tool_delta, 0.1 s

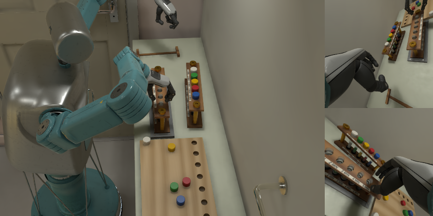R -4 917 950, 3 100 1, 100 -3 3, 33, tips 15 23 124, 21 71 125, 4 71 125. L 23 855 1326, 0 100 0, -81 0 59, 19, tips 17 -23 106, 17 -71 107, 6 -43 75. Base. Camera 1066, 0 72 70, 100 0 0

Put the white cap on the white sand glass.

R479489495501499517504t500497500i500501500m500501500 L500500500500500500499t501500500i500500500m500500500 B500500500
